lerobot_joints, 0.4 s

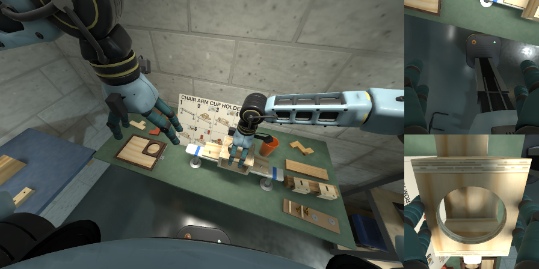R joints 106 34 -116 109 -82 70 83, 428 -104 227, 0 0 -100, -98 21 0, 100, tips 19 -58 132, 19 58 133, -19 58 133, -19 -58 132. L joints 134 52 -96 126 -51 97 -15, 314 152 457, 0 0 -100, 0 -100 0, 112, tips 19 66 131, 19 -66 131, -19 -66 131, -19 66 131. Torso joints 863. Base. Camera 130 8 696, 62 7 -79, 11 -99 0
{"right_j1.pos": 106.5, "right_j2.pos": 33.6, "right_j3.pos": -115.8, "right_j4.pos": 109.3, "right_j5.pos": -82.0, "right_j6.pos": 70.3, "right_j7.pos": 83.3, "right_grip.pos": 90, "right_thumb_x.pos": 18.6, "right_thumb_y.pos": -57.9, "right_thumb_z.pos": 132.2, "right_index_x.pos": 18.6, "right_index_y.pos": 58.4, "right_index_z.pos": 132.5, "right_middle_x.pos": -18.6, "right_middle_y.pos": 58.2, "right_middle_z.pos": 132.6, "right_ring_x.pos": -18.6, "right_ring_y.pos": -58.3, "right_ring_z.pos": 132.3, "left_j1.pos": 134.1, "left_j2.pos": 51.9, "left_j3.pos": -96.4, "left_j4.pos": 125.6, "left_j5.pos": -51.4, "left_j6.pos": 97.3, "left_j7.pos": -15.2, "left_grip.pos": 100, "left_thumb_x.pos": 18.6, "left_thumb_y.pos": 66.1, "left_thumb_z.pos": 131.0, "left_index_x.pos": 18.6, "left_index_y.pos": -66.1, "left_index_z.pos": 131.1, "left_middle_x.pos": -18.6, "left_middle_y.pos": -66.1, "left_middle_z.pos": 131.1, "left_ring_x.pos": -18.6, "left_ring_y.pos": 66.1, "left_ring_z.pos": 131.0, "t1.pos": 862.6, "forward.pos": 0.0, "left.pos": 0.0, "turn_left.pos": 0.0}

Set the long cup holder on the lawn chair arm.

{"right_j1.pos": 106.5, "right_j2.pos": 33.8, "right_j3.pos": -116.0, "right_j4.pos": 110.5, "right_j5.pos": -82.6, "right_j6.pos": 70.0, "right_j7.pos": 84.3, "right_grip.pos": 76, "right_thumb_x.pos": 18.6, "right_thumb_y.pos": -36.0, "right_thumb_z.pos": 135.2, "right_index_x.pos": 18.6, "right_index_y.pos": 24.3, "right_index_z.pos": 134.6, "right_middle_x.pos": -18.6, "right_middle_y.pos": 24.1, "right_middle_z.pos": 134.6, "right_ring_x.pos": -18.6, "right_ring_y.pos": -24.4, "right_ring_z.pos": 134.3, "left_j1.pos": 134.1, "left_j2.pos": 52.0, "left_j3.pos": -96.3, "left_j4.pos": 125.8, "left_j5.pos": -51.3, "left_j6.pos": 97.3, "left_j7.pos": -15.2, "left_grip.pos": 100, "left_thumb_x.pos": 18.6, "left_thumb_y.pos": 66.1, "left_thumb_z.pos": 131.0, "left_index_x.pos": 18.6, "left_index_y.pos": -66.1, "left_index_z.pos": 131.1, "left_middle_x.pos": -18.6, "left_middle_y.pos": -66.1, "left_middle_z.pos": 131.1, "left_ring_x.pos": -18.6, "left_ring_y.pos": 66.1, "left_ring_z.pos": 131.0, "t1.pos": 862.7, "forward.pos": 0.0, "left.pos": 0.0, "turn_left.pos": 0.0}
